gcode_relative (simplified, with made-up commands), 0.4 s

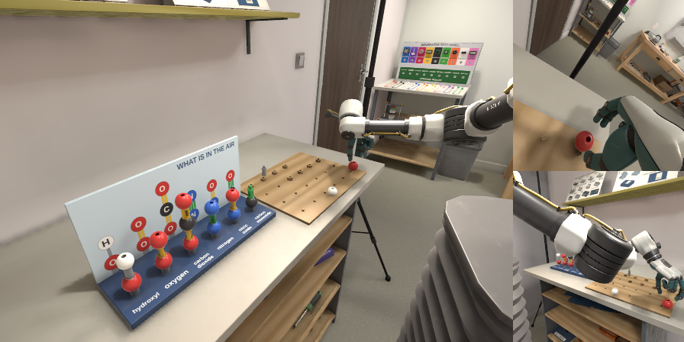R 293 -659 73, 0 0 -100, -50 -87 0, 47, tips 15 16 124, 24 78 125, 6 78 125, -10 40 66, -21 39 59. Base. Camera 338 391 520, 29 -84 -46, -95 -32 -2

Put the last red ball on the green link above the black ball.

G91 G1 X0.4 Y-0.3 Z-28.4 A0.0 B0.0 C0.0 S47.8
